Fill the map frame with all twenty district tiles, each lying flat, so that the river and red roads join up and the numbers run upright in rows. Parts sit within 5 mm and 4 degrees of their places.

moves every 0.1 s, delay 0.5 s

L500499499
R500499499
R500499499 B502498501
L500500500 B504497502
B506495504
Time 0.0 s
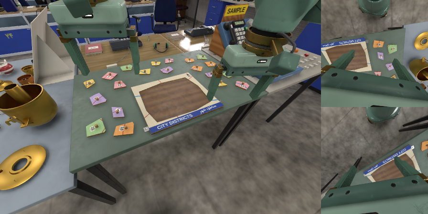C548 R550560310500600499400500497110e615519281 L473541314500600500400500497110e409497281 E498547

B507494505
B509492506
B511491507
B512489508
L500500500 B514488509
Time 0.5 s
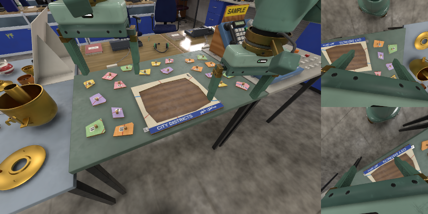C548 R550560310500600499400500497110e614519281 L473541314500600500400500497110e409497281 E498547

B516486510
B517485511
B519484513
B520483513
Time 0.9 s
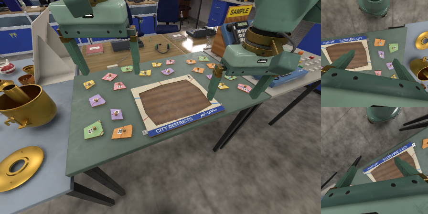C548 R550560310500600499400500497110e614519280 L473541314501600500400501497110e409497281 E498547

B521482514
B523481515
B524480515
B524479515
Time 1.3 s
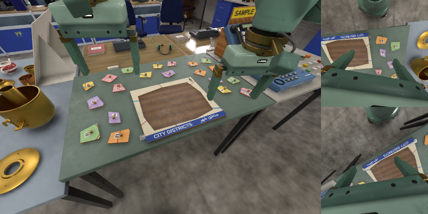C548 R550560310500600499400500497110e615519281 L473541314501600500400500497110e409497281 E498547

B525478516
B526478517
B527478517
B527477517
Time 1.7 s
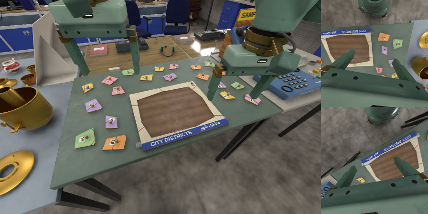C548 R550560310500600499400500497110e615519281 L473541314501600500400501497110e409497281 E498547

B527477518
B527477518
B528477518
B528477517
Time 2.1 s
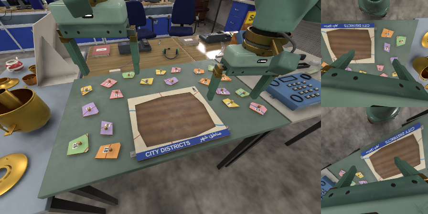C548 R550560310500600499400500497110e614519279 L473541314500600500400500497110e408497280 E498547

B527477517
B526477517
B526477517
B526478517
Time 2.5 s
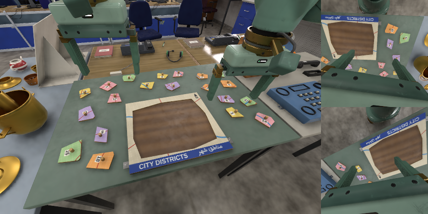C548 R550560310500600499400500497110e614519279 L473541314501600500400501497110e408497280 E498547

B525479516
B524480515
B523481515
B522481515
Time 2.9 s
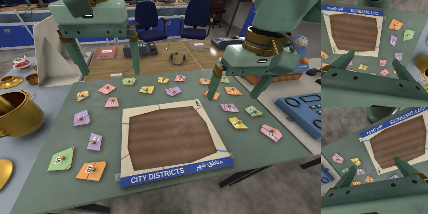C548 R550560310500600499400500497110e614519279 L473541314501600500400501497110e408497280 E498547

B520482513
B519483512
B518485512
B517486511
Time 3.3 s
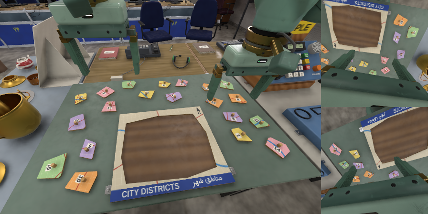C548 R550560310500600499400500497110e615519281 L473541314501600500400501497110e409497281 E498547

B515487510
B513488509
B512490507
B510492506
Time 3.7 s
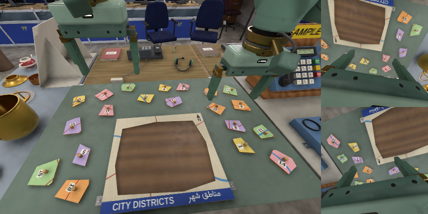C548 R550560310500600499400500497110e614519280 L473541314500600500400500497110e408497280 E498547

B508493505
B506494504
B505496503
hold
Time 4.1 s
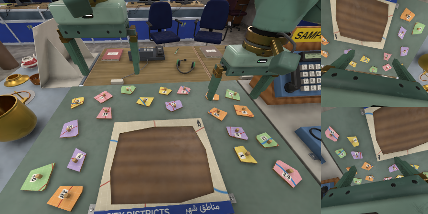C548 R550560310500600499400500497110e615519281 L473541314500600500400500497110e409497281 E498547

hold
hold
hold
hold
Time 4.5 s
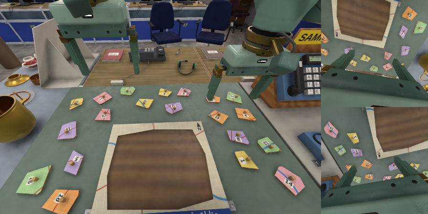C548 R550560310500600499400500497110e614519281 L473541314500600500400500497110e409497281 E498547

hold
hold
hold
hold
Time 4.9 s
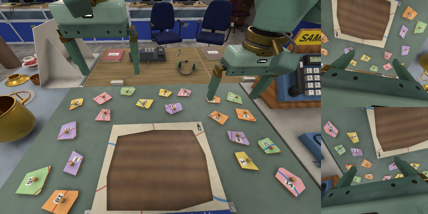C548 R550560310500600499400500497110e615519281 L473541314501600500400501497110e409497281 E498547

E503511
E507528
E510541
E508537
hold
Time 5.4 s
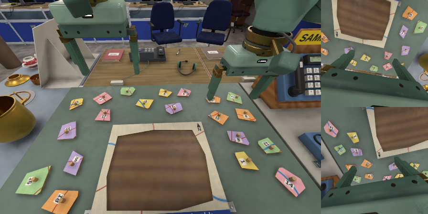C548 R550560310500600499400500497110e615519281 L473541314501600500400501497110e409497281 E498547

hold
hold
hold
hold
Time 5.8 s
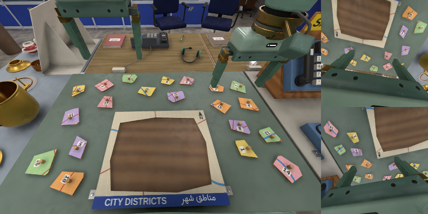C555 R552557310500600499400500500110e616516279 L476539317501600500400501500110e411495286 E500555

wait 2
R500495499e500494498 L500495499e501491495
R500487498e499483494 L500487498e503477488
R500480498501500500500e498474492 L500480497501500500500e505468485
R500479498e498473492 L500479498e505469487
R500484500500500500500e498478494 L499484500500500500500e504477492
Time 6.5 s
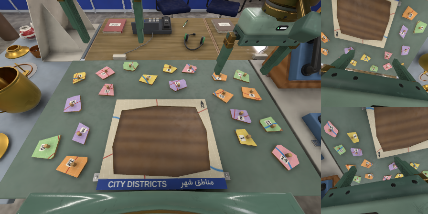C557 R553556310500600499400500501110e617516279 L476538318501600500400501501110e411494287 E500557

Re498487497 L499493502e503487496
hold
L500500501
R500498500500500500500
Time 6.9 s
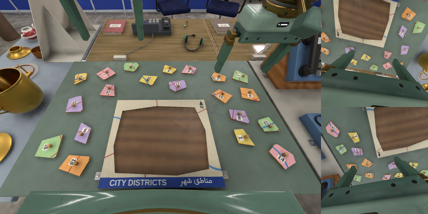C557 R553555312500600500400500501110e616512278 L477537319500600500400500501110e413488284 E500557

hold
R500499499500500500460 L500500499500500500460
R503502499500502500460 L496513497499504500460
R508504498500506500460 L490530494499509500460
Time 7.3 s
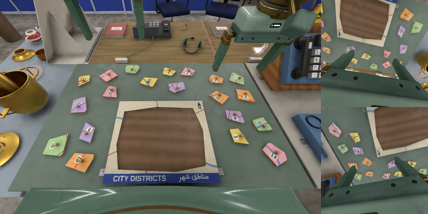C557 R553557314500600499400500501110e616513279 L476539322500600500400500501110e413489285 E500557

R516509496499512500460 L478545490497519500460
R525515493499518500464 L466553485496530501460
R533524491499523501500 L455553481495539502500
R538531490499527501500 L447549479495544503500
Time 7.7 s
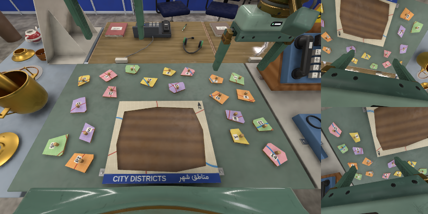C557 R553557314500600499400500501083e616513279 L476539322501600500400501501089e413490285 E500557

R540531490498528501500 L442539479495547504500
R540527490498529500500 L441529481495548505500
R539521490498528500500 L440521484496548506500
R538518491499527501500 L440517487497548507500
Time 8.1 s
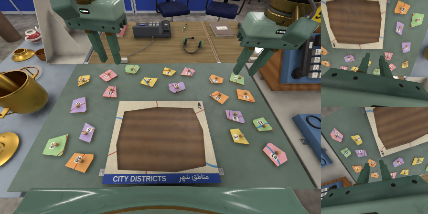C557 R561562312500600498402500521029e623518272 L465559317499600496406500534028e398505287 E500557

R533515493499525501500 L444514490498545507500
R529514493499522500500 L448513493499542507500
R522510495499516500500 L457510495501535506500
R516507496500511500500 L466506497501529505500
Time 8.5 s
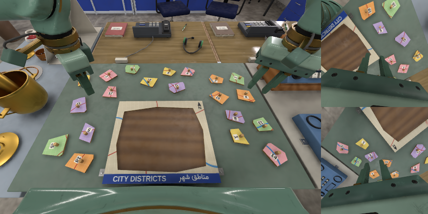C557 R576573309497600497416500554029e631526262 L444573311491599493441500581028e385518280 E500557

R509503498500506500500 L477502499501520504500
R504501499500503500500 L486501499501512503500
R501500500 L493500500500506501500
hold
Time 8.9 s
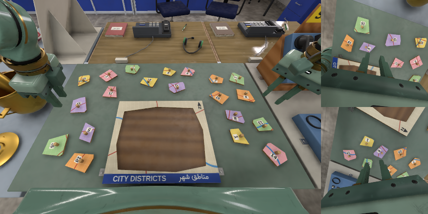C557 R590580306495600496441500580029e637531250 L421580307480598500502500600028e372529265 E500557

L500500500500500500500
L500500499
L500501499
L501515499501497501500
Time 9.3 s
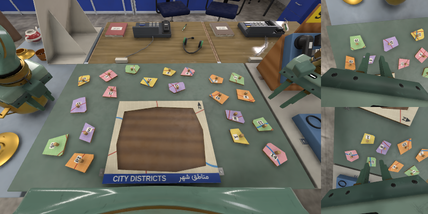C557 R594582305494600496450500587029e638533246 L409582306476597509534500594028e367533254 E500557

L504533499501492503500
L507544497501483507500
L511546494502475510500
L515538489501468513500
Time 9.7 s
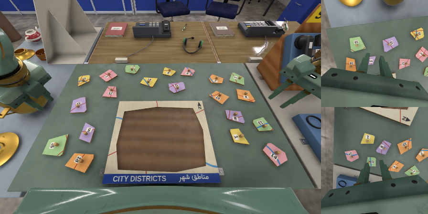C557 R594582305494600496450500587029e638533246 L409582306476597509535500594028e367533254 E500557

L518528485499464514500
L518520484498466514500
L518517485498470512500
L515514487497477509500
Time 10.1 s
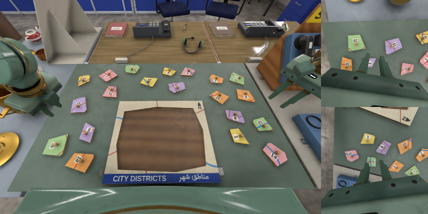C557 R594582305494600497450500587029e638533246 L411594305470595506522501597028e368536259 E500557

L512513490497483506500
L507510494498490503500
L503506497
L501503499500499500500
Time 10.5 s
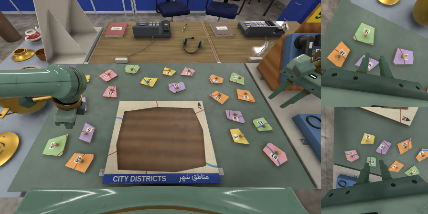C557 R594582305494600496450500587029e638533246 L419608299451586485470500596028e383538282 E500557

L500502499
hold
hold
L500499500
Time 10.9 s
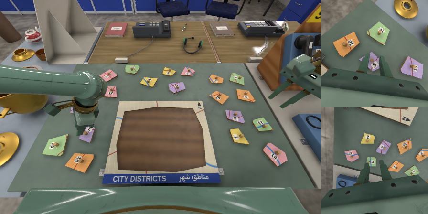C557 R594582305494600496450500587029e638533246 L423613296449581472451500587028e388539287 E500557

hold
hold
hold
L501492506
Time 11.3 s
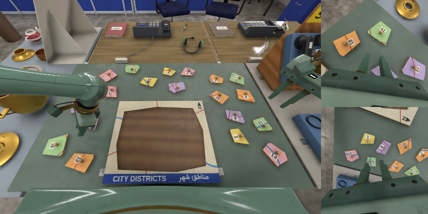C557 R594582305494600496450500587029e638533246 L423614296449581471451500587028e389539287 E500557

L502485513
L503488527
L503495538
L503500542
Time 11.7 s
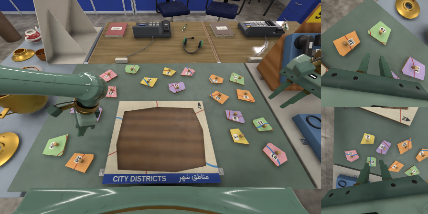C557 R594582305494600496450500587029e638533246 L423614296449581471451500587028e389539287 E500557

L503503539501500500500
L503507531
L502510522
L501510512
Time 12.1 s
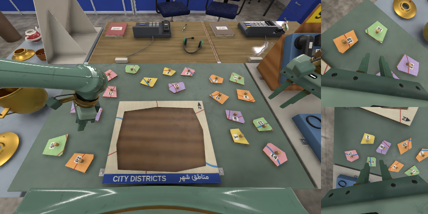C557 R594582305494600497450500587029e638533246 L424610304450582471450500587028e392536291 E500557

L500507505
L500503501
L500501500
hold
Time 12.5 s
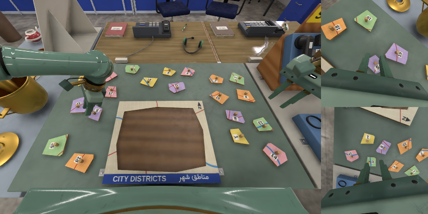C557 R594582305494600496450500587029e638533246 L426611317450582471450500587028e398538294 E500557

hold
hold
hold
hold
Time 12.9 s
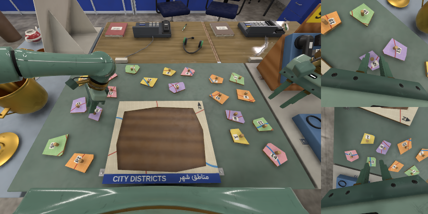C557 R594582305494600496450500587029e638533246 L426614320450582471450500587028e400541295 E500557

L500499499
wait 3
L500504499
L501509499500501499500
L501513499
L501513499
L500510499
L500506499500500500472
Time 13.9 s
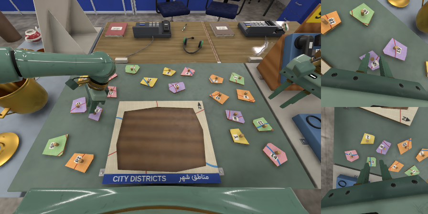C557 R594582305494600496450500587029e638533246 L426615320450582471450500587028e400541295 E500557

L500502500
hold
hold
L500498500
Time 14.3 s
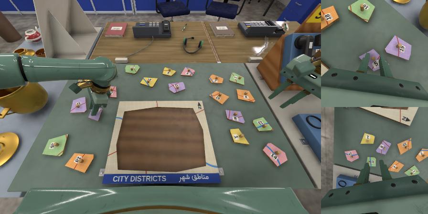C557 R594582305494600496450500587029e638533246 L426620320450582472451500587028e400544295 E500557

L500490500e496496498
L501480500501501500500
L505476500500506500500
L509478502500512500500
L517485506500522500500
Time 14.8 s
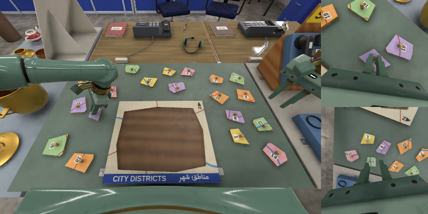C557 R594582305494600496450500587029e638533246 L426620320450582472451500587011e400545296 E500557

R500500501 L526491509500530500500
R502503504 L534497511500536501500
R504506509 L539499512500539500500e520514509
R507512518499500501500 L543500512500540500500e518519507
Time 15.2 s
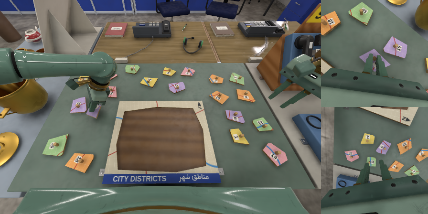C557 R594582305494600496450500587029e638533246 L428613320449582475456500590011e399541295 E500557

R509518526499500502500 L547500512500541500500
R511523533499500502500 L550500511501541500500
R513525537499500502500 L553500510501540499500
R514526539499500502500 L556500508500541499500e518530500
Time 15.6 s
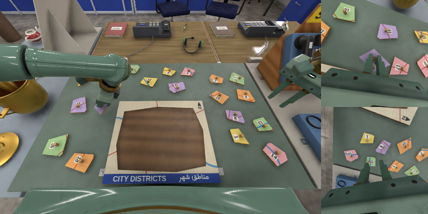C557 R595583306494600496450500587029e638533247 L439610324443582500499500600011e405540299 E500557

R514527540499500502500 L558500505500541499500e518533498
R514529539499500502500 L560499502501541499500e519531496
R513529537500500502500 L561499500501541499500
R512526532500500502500 L563499497501541499500
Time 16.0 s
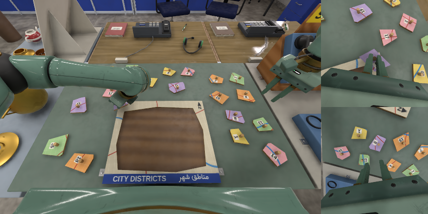C557 R599592320491599494450501587029e634534257 L462610330454582534560500580011e416551302 E500557

R510522527 L564500493501541499500
R508518520500500501500 L564499490501541499500
R505515514 L563499487501541499500
R503511508 L558499485500538499500
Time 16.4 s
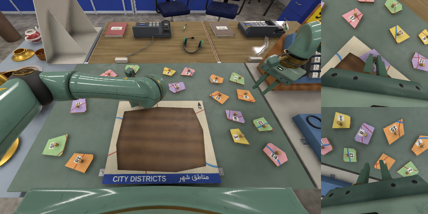C557 R604603334487599491450501587029e629536267 L483610331477582552592501540011e422560301 E500557

R501509504 L553501483500535499500
R501505501 L543504485500529499500
R500503500 L533508487500523499500
L521511491500516499500
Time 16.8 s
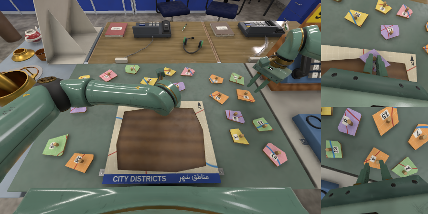C557 R608612344485598490450501587029e622541278 L510610328509582556599501483011e431566301 E500557

L513512494500510499500
L506510497500505500500
L502507498
hold
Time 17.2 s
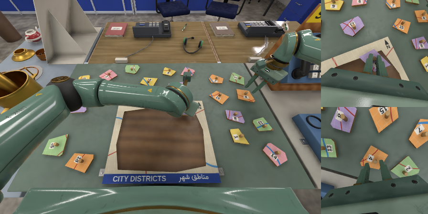C557 R609615346485598491450500587029e619543281 L530611322533582546581501441011e439566301 E500557

L499501500
hold
hold
L500500499
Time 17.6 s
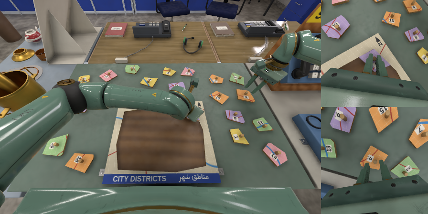C557 R609615346485598491450500587029e619543281 L535615320539582541572501431011e441568300 E500557

hold
hold
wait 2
R500499499
hold
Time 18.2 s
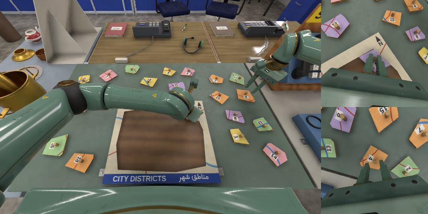C557 R609615346485598491450500587029e619543281 L535616320539582541572500431011e441569300 E500557

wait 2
R499502500 L500499500499499499500
R499504500 L500499501499498499500
R499507500 L500503501500498500500
R499509500501500501500 L500507500
R499510500 L501507500
R500509499500500500500 L501504501
R500507500 L500502501
R500504500500500500471 L500502501500500500518
